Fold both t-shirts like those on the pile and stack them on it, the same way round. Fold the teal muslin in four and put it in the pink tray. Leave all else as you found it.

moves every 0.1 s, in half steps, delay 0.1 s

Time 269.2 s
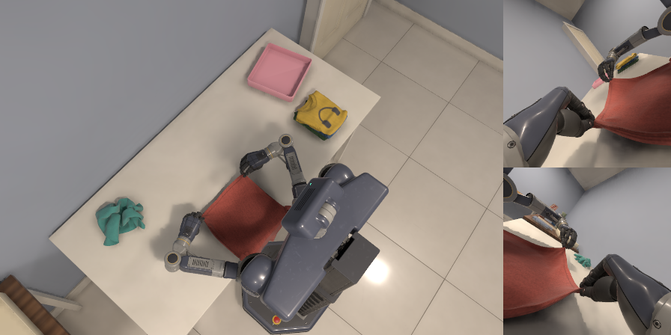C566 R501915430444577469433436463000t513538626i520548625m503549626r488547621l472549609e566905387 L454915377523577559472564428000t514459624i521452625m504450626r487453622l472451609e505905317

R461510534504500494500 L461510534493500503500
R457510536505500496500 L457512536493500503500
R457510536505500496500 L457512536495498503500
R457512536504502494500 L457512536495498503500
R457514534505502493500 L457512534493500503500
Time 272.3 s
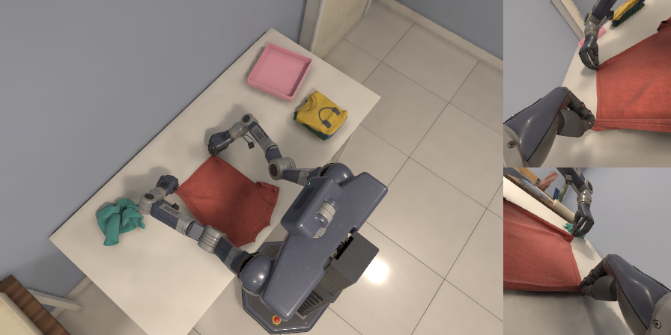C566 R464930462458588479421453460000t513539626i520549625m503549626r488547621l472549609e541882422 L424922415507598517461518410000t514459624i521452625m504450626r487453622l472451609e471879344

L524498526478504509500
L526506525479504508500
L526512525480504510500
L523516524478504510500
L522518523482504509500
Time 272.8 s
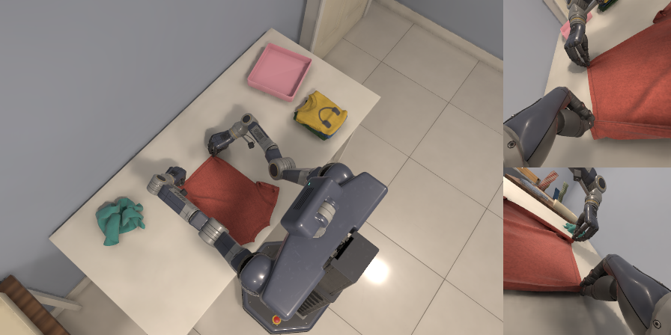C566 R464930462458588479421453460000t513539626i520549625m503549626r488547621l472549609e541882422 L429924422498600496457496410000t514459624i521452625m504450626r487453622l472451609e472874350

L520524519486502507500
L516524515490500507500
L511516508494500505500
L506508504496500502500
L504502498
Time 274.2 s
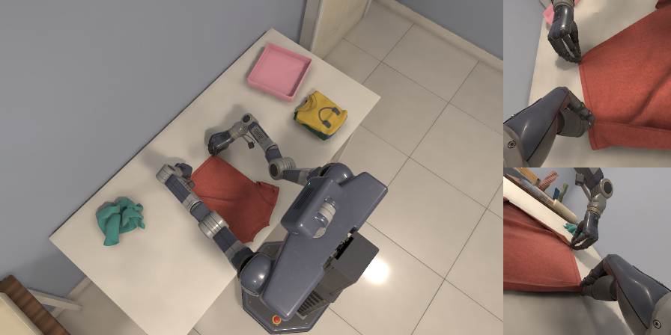C566 R464930462458588479421453460000t513539626i520549625m503549626r488547621l472549609e541882422 L433930426493598484456482412000t514459624i521452625m504450626r487453622l472451609e472867355

L519500507
L516500506
L511498504
hold
hold
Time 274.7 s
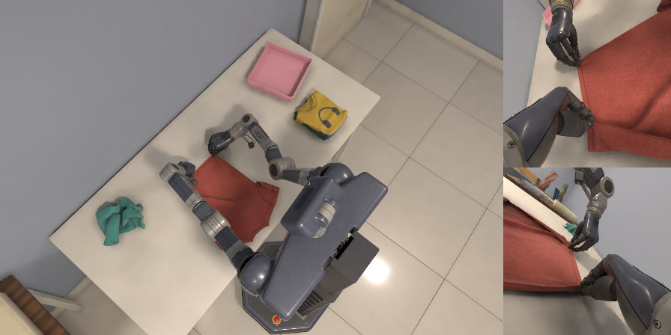C566 R465930462458588479421453461000t513539626i520549625m503549626r488547621l472549609e541882422 L437930428493598484456482412000t513459624i521452625m504450626r487453622l472451609e474868356

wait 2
L504498498t503487496i499506498m500504498r500498500l500499500
L504496500t502497498i500495501m500497499r500492500l499493500
L505496502t502508500i501487501m500489500r500486500l499487500
L505498502t502512500i500488500m501490499r500483501l500487500
L506498499t501512501i500487500m500489500r500489500
L506496499t500506500i500492500m500494500l501494500
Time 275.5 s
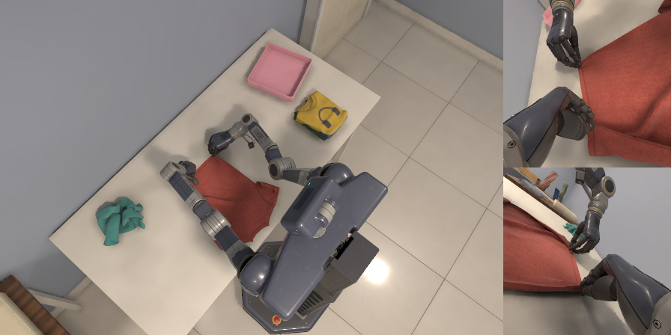C566 R465930462458588479421453461000t513539626i520549625m503549626r488547621l472549609e541882422 L437930429493598484456482412008t515465624i521443626m504441625r487440622l472439609e474868356

L507498501
L505498502
hold
hold
hold
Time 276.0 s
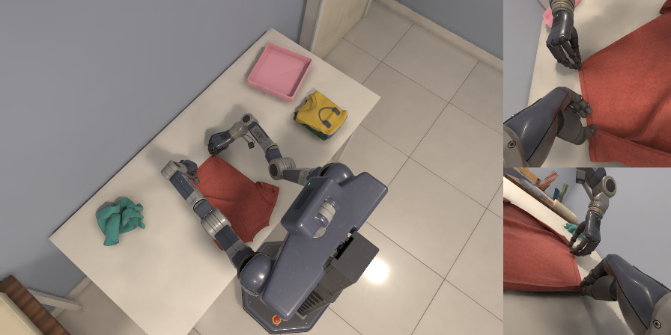C566 R465930462458588479421453461000t513539626i520549625m503549626r488547621l472549609e541882422 L438930430493598484456482412020t515471624i521435626m504435625r487435622l472433609e474867357

L504476494505500497500t500508500i500492500m500492500r500492500l500491500
L507452488513500494500t500511500i500489500m500490500r500490500l500489500
L517440472518502491500i500491500
L524440453518502491500m500496500
L528450433514502493500e534556470
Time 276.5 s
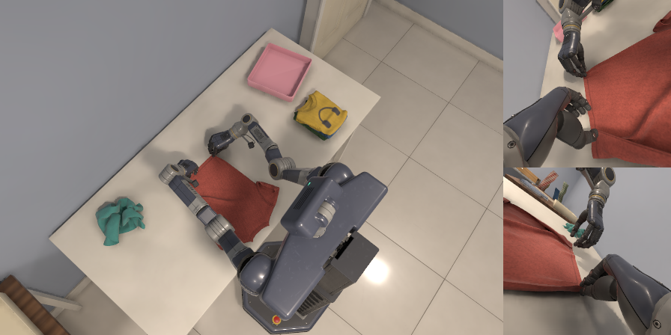C566 R465930462458588479421453461000t513539626i520549625m503549626r488547621l472549609e541882422 L440920427497600494455494411040t515481624i521425626m504426625r487425622l472423610e478875353

L530460419510504493500
L531470412506504495500
L531478412506504495500
L531482412506502495500
L532486411506502495500
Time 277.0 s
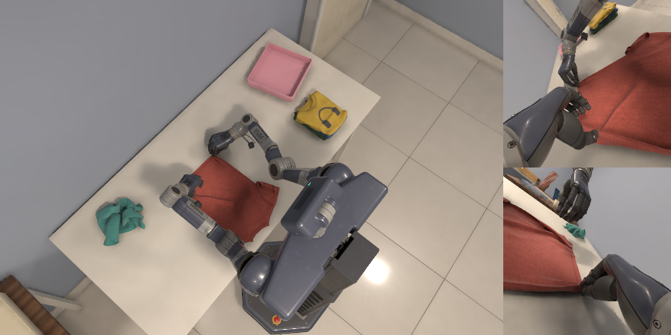C566 R465930462458588479421453460000t513539626i520549625m503549626r488547621l472549609e541881422 L448911405501600504453504412042t515482624i521425626m504425625r487425622l472422609e487890342

L535492412506504495500
L539496415505506496500
L544500416502506495500
L548504419501508497500
L548508419499510498500e521528432
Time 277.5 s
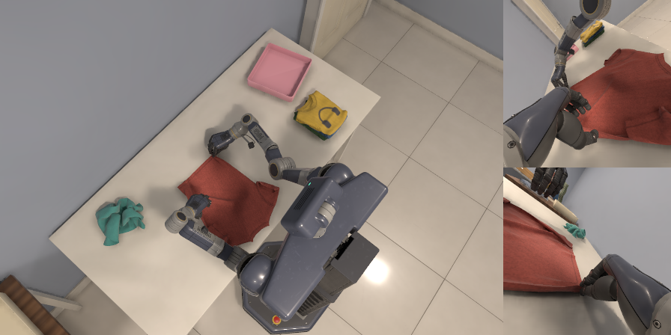C566 R464930462458588479421453460000t513539626i520549625m503549626r488547621l472549609e541881422 L458909382505599509449510414042t515482624i521425626m504425625r487425622l472422609e496900329

L548512421497510499500e515526413
L549518427499508498500e523520414
L548520434499508498500e531514425
L543518446499508498500e531508445
L532516460e528504462
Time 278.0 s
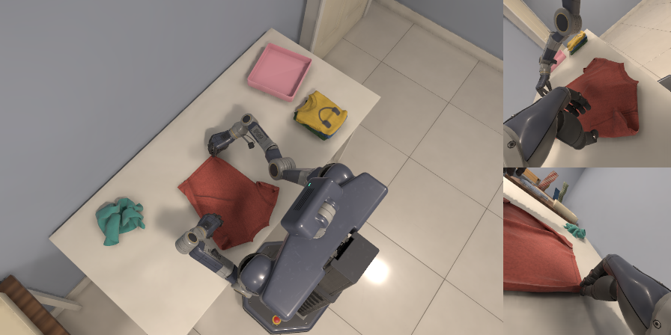C566 R464930462458588479421453460000t513539626i520549625m503549626r488547621l472549609e541882422 L471913362505600508443510419042t515482624i521425626m504425625r487425622l472422609e503906308

L518510478499502498500e516502479
L507502492
hold
hold
hold
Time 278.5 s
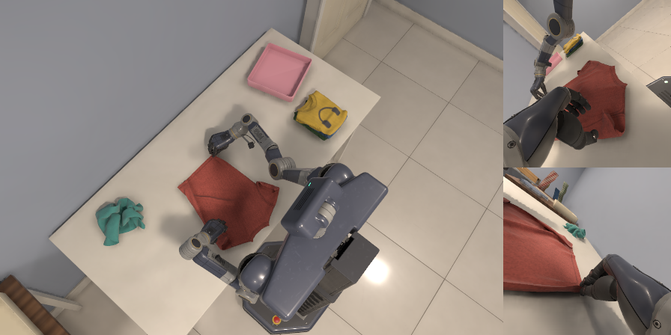C566 R464930462458588479421453461000t513539626i520549625m503549626r488547621l472549609e541881422 L474915358506599508441510420042t515482624i521425626m504425625r487425622l472422609e507906302

L501500497
L504502500
L509506505497500504500
L516512510495498504500
L525518515492496506500
L528526517490496507500
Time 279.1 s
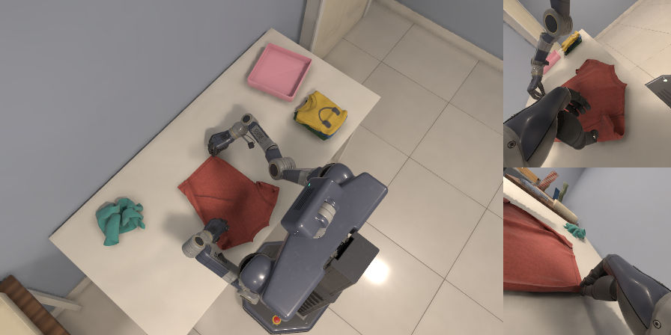C566 R464930462458588479421453460000t513539626i520549625m503549626r488547621l472549609e541881422 L477917360504600505442507419042t515482624i521425626m504425625r487425622l472422609e509907302

L526532516488494508500
L520536513486494509500
L513538509486498511500
L510538506487500511500
L506530504490500507500
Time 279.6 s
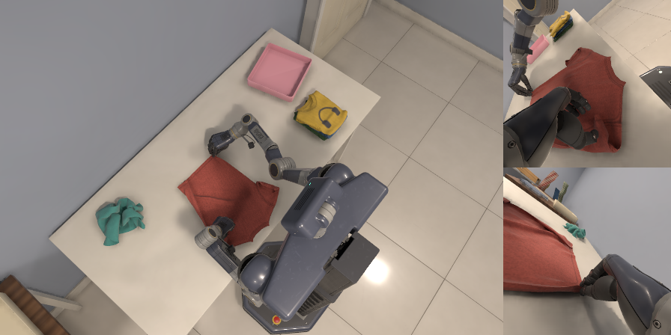C566 R465930462458588479421453460000t513539626i520549625m503549626r488547621l472549609e541881422 L482927363495600492445491417042t515482624i521425626m504425625r487425622l472422609e515906300

L504518500494500505500
L502508499
hold
L501500497500500500500
hold
L502498499t500495500i500506500m500505500r500505500l500504500
hold
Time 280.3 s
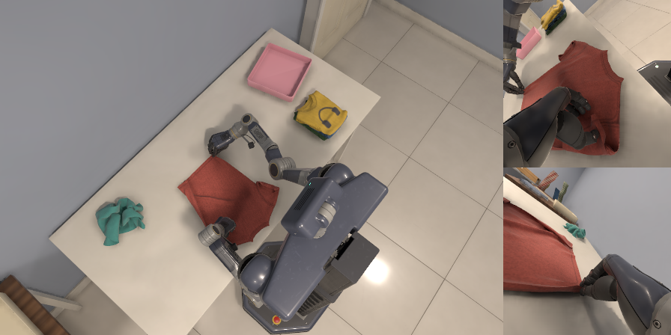C566 R464930462458588479421453460000t513539626i520549625m503549626r488547621l472549609e541881422 L482931363492599488446486417042t515482624i521425626m504425625r487425622l472422609e516906299

L499500498i500506500m500505500r500505500l500504500
Lt500496500i500506500m500505500r500505500l500504500
Li500506500m500505500r500505500l500504500
L500500496502500499500t500497501i500506500m500505500r500505500l500505500
Lt500496500i500507500m500505500r500505500l500505500
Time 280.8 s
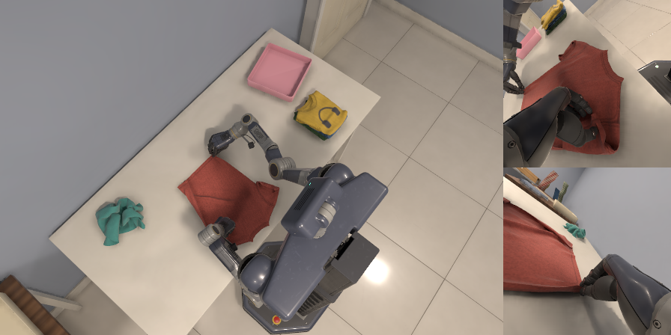C566 R464930462458588479421453460000t513539626i520549625m503549626r488547621l472549609e541881422 L482931363492599488446486417026t515475624i521434626m504433625r487433622l472429610e516906299

Lt500496500i500507500m500505500r500505500l500505500
L499498498t500494500i500507500m500505500r500505500l500506500
Li500507500m500505500r500505500l500506500
L499500498t499495500i500507499m500506500r500505500l500506500
Lt499494500i500508499m500506500r500506500l500506500
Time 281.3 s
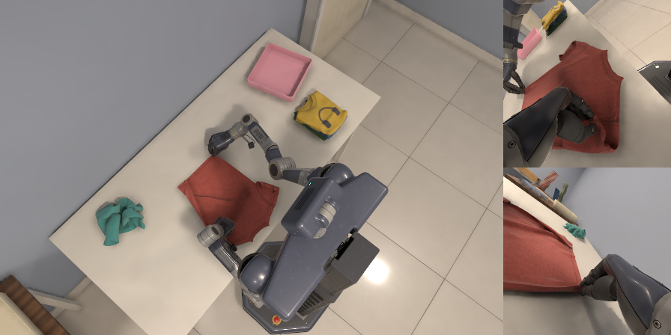C566 R465930462458588479421453460000t513539626i520549625m503549626r488547621l472549609e541881422 L482931363493599489445486417011t516469625i521444626m504441626r487441622l472438610e516906299

L501500497t500494500i500506499m500506500r500506500l500506500
L500500496t500494500i500504499m500506500r500506500l501506500
L500500496502500499500t500493500m500506500r500506500l501506500
Lm500506499r500505500l501506499
Lt501490497i499505498m500503498
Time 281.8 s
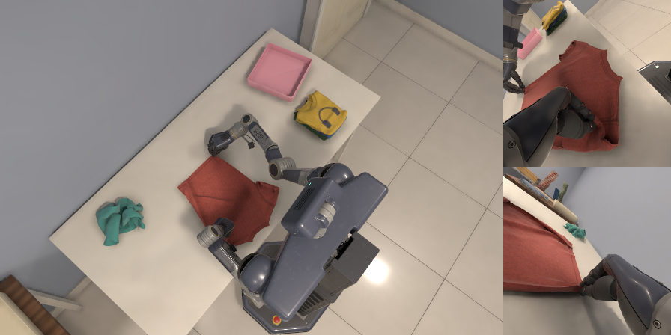C566 R465930462458588479421453460000t513539626i520549625m503549626r488547621l472549609e541881422 L481931363493599489445487417000t514465626i522451625m504449626r487450622l472447610e516906299

L499500498t502485495i499507497m500504498
Lt502483494i499508497
Lt502483495
L501500497
Lm501503498
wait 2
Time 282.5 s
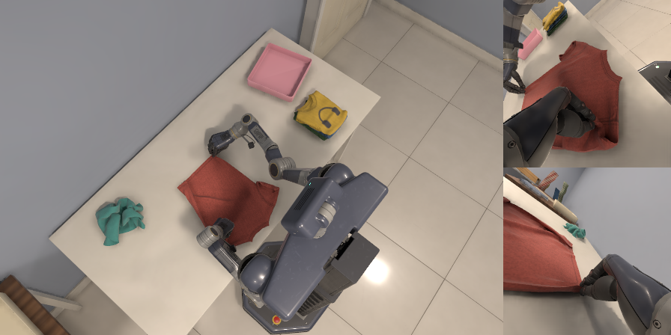C566 R465930462458588479421453460000t513539626i520549625m503549626r488547621l472549609e541881422 L481931362493599489445487417000t514463626i522451625m504452626r487453622l473451609e516906299

hold
L500502500
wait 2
L502492499
L503484501
L506478504
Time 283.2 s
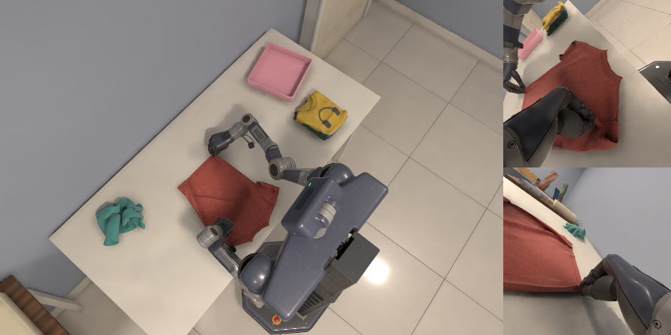C566 R465930462458588479421453460000t513539626i520549625m503549626r488547621l472549609e541881422 L481931363493599489445487417000t514463626i522451625m504451625r487453622l473451609e516906299

L512474506
L513474509
L515478513
L517482516499502498500
L520486519
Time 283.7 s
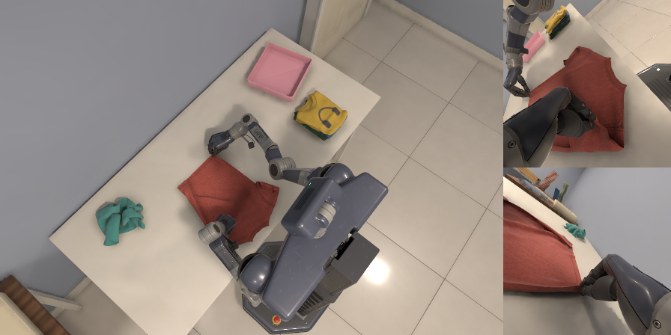C566 R465930462458588479421453460000t513539626i520549625m503549626r488547621l472549609e541881422 L484924365493599489445487417000t514463626i522451625m504451625r487453622l473451609e513907300

L516492515500502500500
L511496510
hold
L502498499
hold
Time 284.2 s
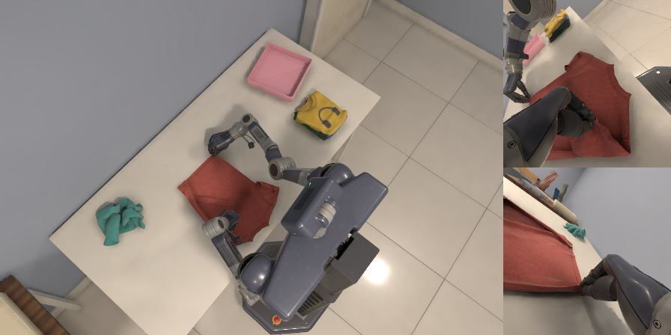C566 R465930462458588479421453460000t513539626i520549625m503549626r488547621l472549609e541881422 L487922369493599489444487418000t514463626i522451625m504451625r487453622l473451609e510907301

hold
hold
L507492505
L513486514
L519482522500502500500
L525480528
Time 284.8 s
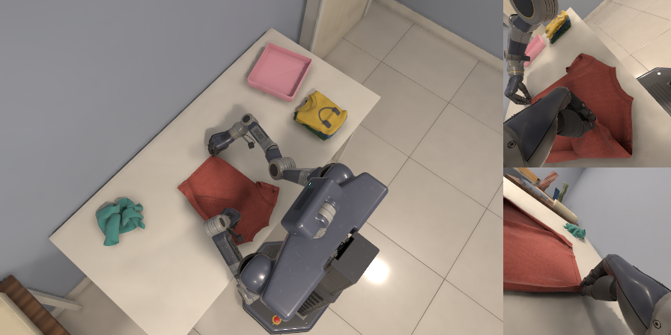C566 R465930462458588479421453460000t513539626i520549625m503549626r488547621l472549609e541881422 L489920371493599489444487418000t514463626i522451625m504451625r487453622l473451609e508906302

L529484533502502499500
L532490534
L532498534498502501500
L530506534
L529510533499502503500
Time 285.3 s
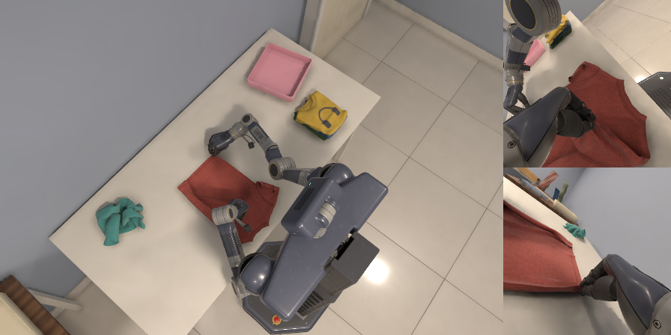C566 R465930462458588479421453460000t513539626i520549625m503549626r488547621l472549609e541881422 L497918380493599488442486420000t514463626i522451625m504451625r487453622l473451609e502906306

L529514533499502503500
L528518531497502504500
L527522529497502504500
L524528526496502502500
L520530524495502503500
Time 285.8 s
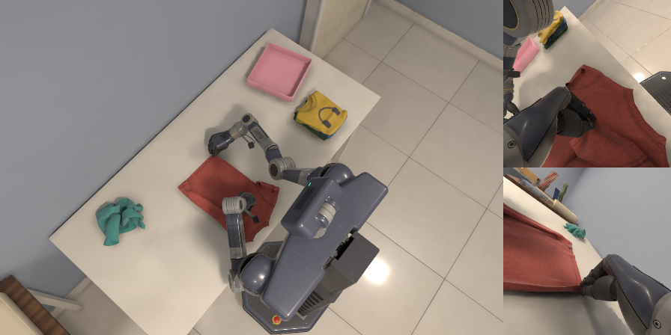C566 R465930462458588479421453460000t513539626i520549625m503549626r488547621l472549609e541881422 L504923389490598485441482421000t514463626i522451625m504451625r487453622l473451609e498905311

L515526517497502504500
L511518510499502503500
L506508504
hold
hold
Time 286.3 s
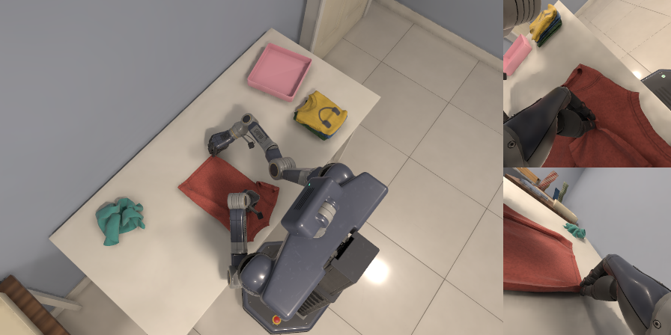C566 R465930462458588479421453461000t513539626i520549625m503549626r488547621l472549609e541881422 L507928393487598483441479422000t514463626i522451625m504451625r487453622l473451609e497904314

hold
L503504501
L504508503
L506508504
L506506504
L503504501
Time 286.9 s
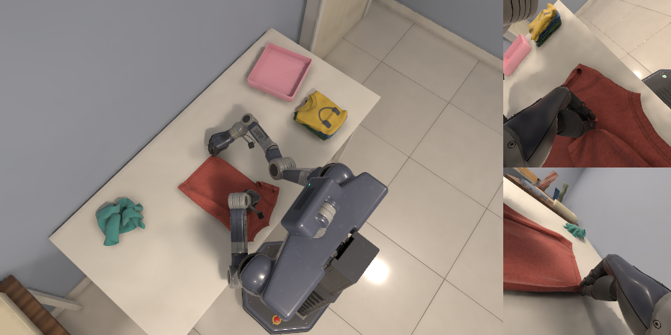C566 R465930462458588479421453461000t513539626i520549625m503549626r488547621l472549609e541881422 L508930394487598483440479422000t514463626i522451625m504451625r487453622l473451609e497904314

hold
hold
hold
L502498499t502487496i498506498m500502499r500499500l499498501
L505498502t502495498i499495501m500494500r500493500l499493501
L506498504t501505499i499488501m500486501r500486500l499486501
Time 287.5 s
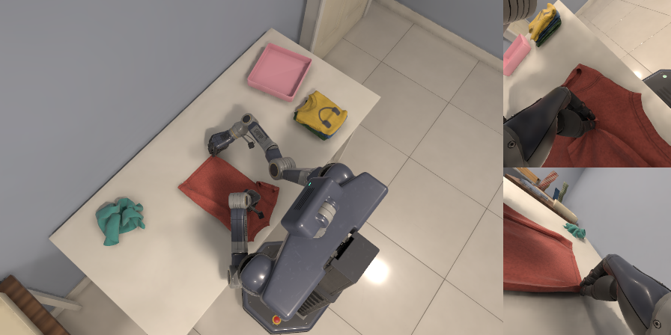C566 R465930462458588479421453460000t513539626i520549625m503549626r488547621l472549609e541881422 L508930394487598483441479422000t514463626i522450625m504451625r487452622l472450609e497904314

L504498503t501509499i499486501m500486500r500485500l500484500
L504498503t501510500i500485501m500490500l500490500
L505498502i500494499r500494500l501495499
L505498502t500502500
L504498503i500502499
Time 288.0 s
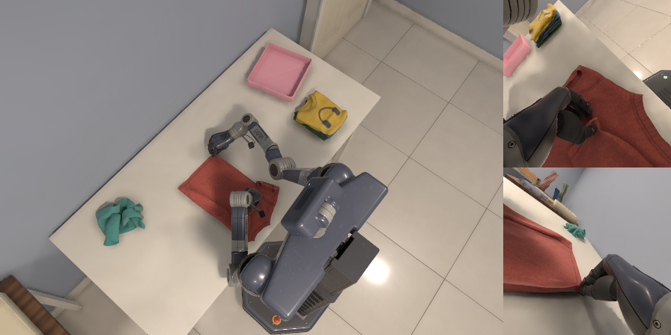C566 R465930462458588479421453461000t513539626i520549625m503549626r488547621l472549609e541881422 L510930395487598483441479422021t515471624i521434626m504435626r487435622l472434609e496904315

hold
hold
hold
R497488495503498496500 L501484497504498498500t500507500i500492500m500492500r500492500l500492500
R496480491505498491500 L500466496505496496500
R491474486508498485500 L496454491508492494500t500506500
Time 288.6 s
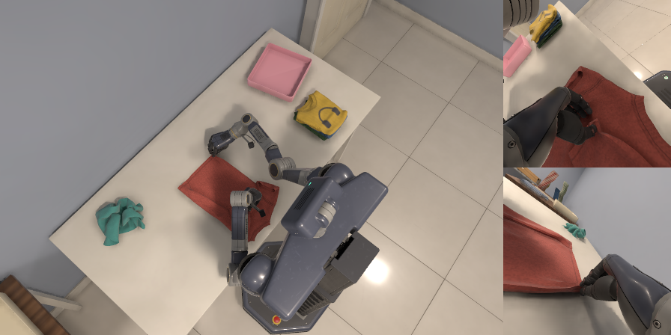C566 R464929462460589479421454460000t513539626i520549625m503549626r488547621l472549609e541881421 L510929396488598484441480422024t515473624i521434626m504433626r487433622l473431609e496904316

R487472482511496481500 L489446487513486494500
R483474479513494480500 L477450480513482494500
R482480477511494481500 L463458474508480494500
R482484477510496484500 L455464471507482497500
R485488478510496484500 L451470468507482497500
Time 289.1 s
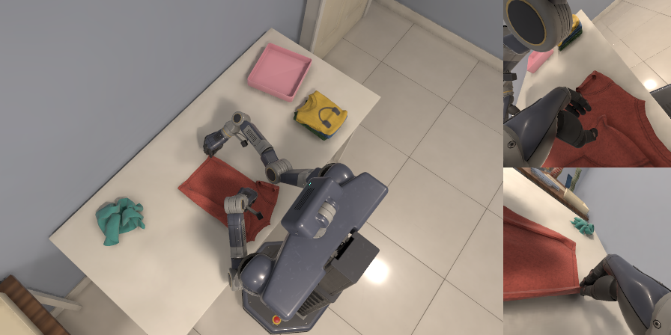C566 R461923458476596486416472453000t513539626i520550625m503549627r488547621l472549609e537881418 L505916392496600492451491413036t515479624i521428626m504427626r487427622l473425609e498905312

R485490478508496485500 L449476467507482497500
R485492478508496485500 L449478467507482497500
R483496475508496485500 L447480468507480497500
R483500475511496486500 L444484472508478498500
R482502473511496486500 L443486474506478499500
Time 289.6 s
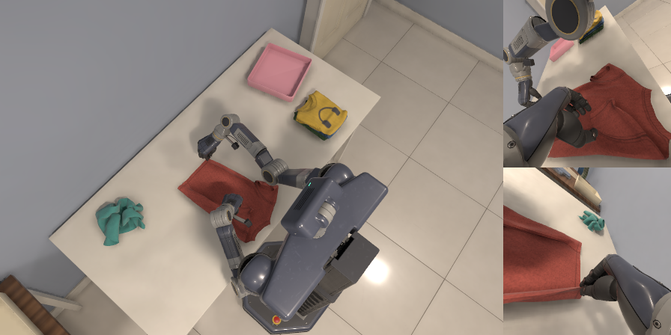C566 R457921452491599494415489448000t513539626i520550625m503550627r488547621l472549609e533878416 L490909384500600500468500405036t515479624i521428626m504427626r487427622l473425609e502906307

R482504473509496487500 L442488477506476499500
R481508474509498487500 L439490480506476499500
R482510476509498487500 L439490480506476499500
R483512475508498489500 L439492480504476500500
R486514476508498489500 L440492482504476500500
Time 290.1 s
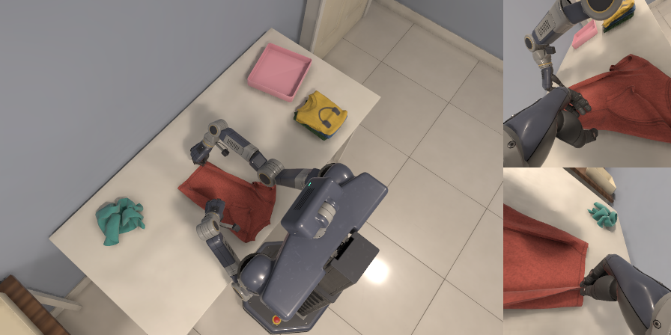C566 R452924446505600503416505445000t513539626i520550625m503550627r488547621l472549609e529875414 L474906379501600506490506401036t515479624i521428626m504427626r487427622l473425609e504906305

R484518477508498489500 L439492483504474500500
R485522478506500490500 L441492484503474501500
R489520483504500494500 L455494489501480502500
R494514487503500496500 L470496492501488502500
R499506494 L485498496501494502500
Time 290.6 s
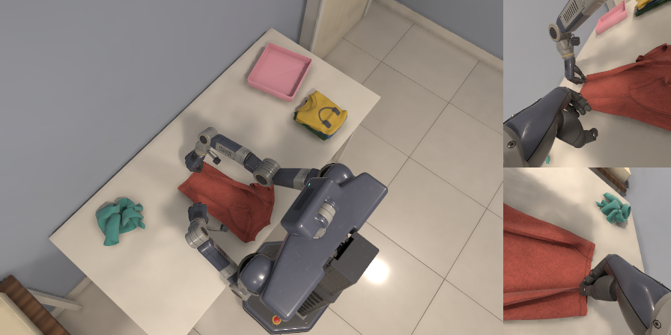C566 R448929440514599509418516445000t513539626i520550625m503550627r488547621l472549609e525871413 L457904375499600510512510401036t515479624i521428626m504427626r487427622l473425609e501906306

hold
hold
hold
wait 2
L504498500
hold
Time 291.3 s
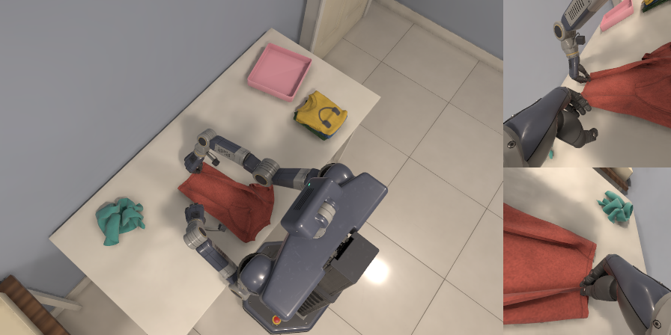C566 R447930440515598509418517445000t513539626i520550625m503550627r488547621l472549609e524870412 L455904375498599510515510402036t515479624i521428626m504427626r487427622l473425609e501906306

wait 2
R501498497t503519494i500491497m501495497r500502500l500501500
R500498496t503508497i500500499m501503498r499508501l499506501
R499496494t502494499i500511501m500514501r500514501l499512501
R499496494t502489498i499514500m500514500r500517501l500514500
Rt502487498i500515500m500511499r500510500
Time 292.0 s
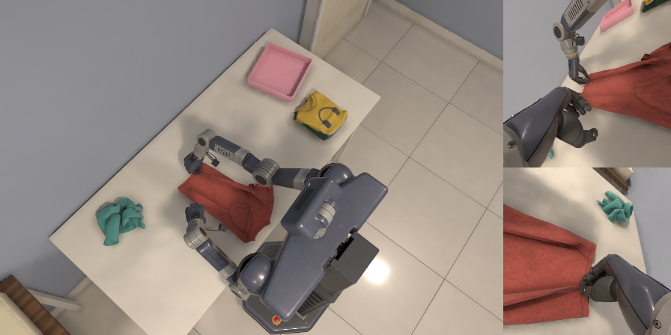C566 R447930439515598509418517445000t514540625i521554626m504555626r487554622l471555610e524870412 L456904375498600510515510402036t515479624i521428626m504427626r487427622l473425609e501906306

R500498496t500492499i500506499m500504498r500505499l501506499
R500498496t500497500m500501499l501504500
R500498496
Ri500499500
R501498497
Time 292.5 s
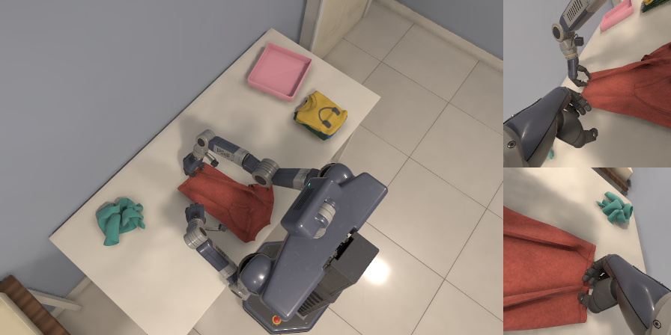C566 R446930438515598509418517445022t515528624i521565625m504565625r487565621l473567609e523870412 L456904375498600510515510402036t515479624i521428626m504427626r487427622l473425609e501906306

hold
hold
R508476498496500506500t500495500i500505500m500505500r500505500l500505500
R514452498493500512500t500490500i500510500m500510500r500511500l500510500
R531442496490502516500
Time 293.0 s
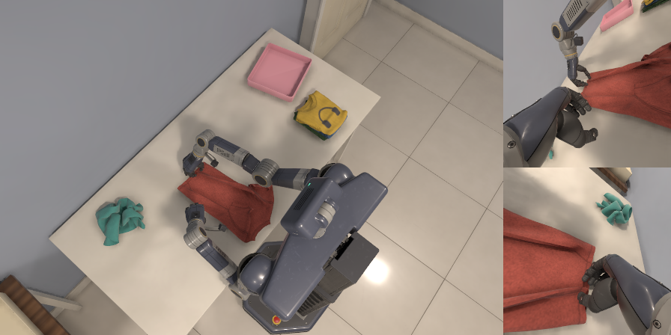C566 R446928438513599508418515445024t515527624i521566625m504566625r487566621l473568610e524871411 L455904375498600510515510402036t515479624i521428626m504427626r487427622l473425609e501906306

R553440494490502516500
R573450494490502511500i500502500e539554475
R586462494491502509500
R591472496493502508500
R595476499495504507500
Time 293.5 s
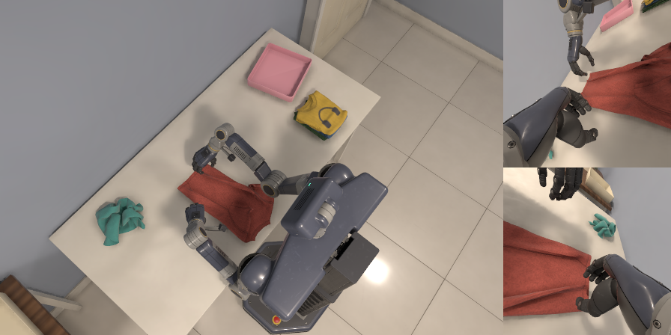C566 R460914436499600500416499446042t515519624i521575625m504575625r487576621l473577610e534886405 L456904375498600510515510402036t515479624i521428626m504427626r487427622l473425609e501906306

R596482496495502504500
R597486493494502505500
R596490491494502505500
R597496489495502504500
R596500487495502504500
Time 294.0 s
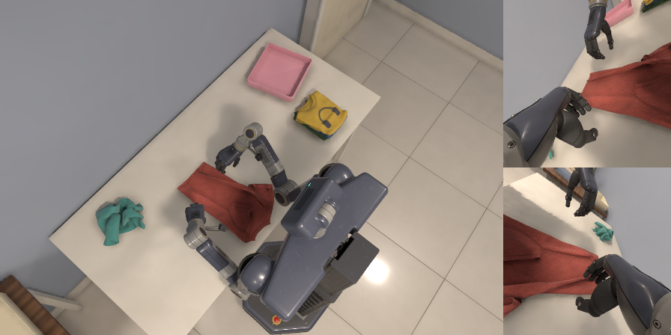C566 R486909434492600496415491449042t515518624i521575625m504575625r487576621l473577610e548897399 L456904375498600510515510402036t515479624i521428626m504427626r487427622l473425609e501906306

R594504483496502502500
R593508482498502501500
R592512480498502501500
R592516478498502501500e574518473
R589520477497502499500e583514473
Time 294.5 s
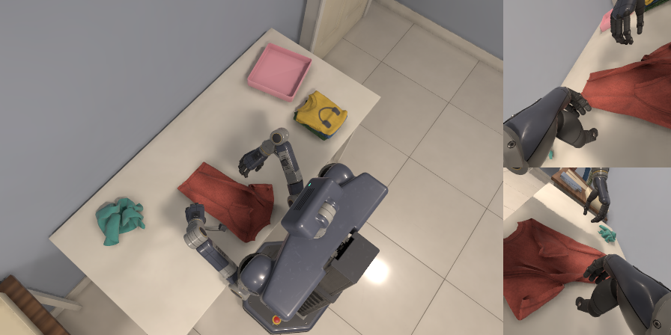C566 R511910430489599495414487451042t515518624i521575625m504575625r487576621l473577610e564904391 L456904375498600510515510402036t515479624i521428626m504427626r487427622l473425609e501906306

R571520481497502499500e563508474
R548514485498502501500e538504477
R524508490498500501500e519502489
hold
hold
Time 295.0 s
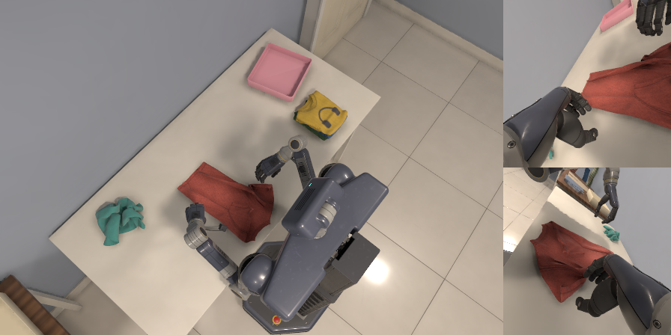C566 R528915425488599493413486452042t515518624i521575625m504575625r487576621l473577610e579906384 L456904375498600510515510402036t515479624i521428626m504427626r487427622l473425609e501906306

hold
R500508491505498496500 L502498499
R500520482506494490500
R499530476510488484500
R499540474513486480500
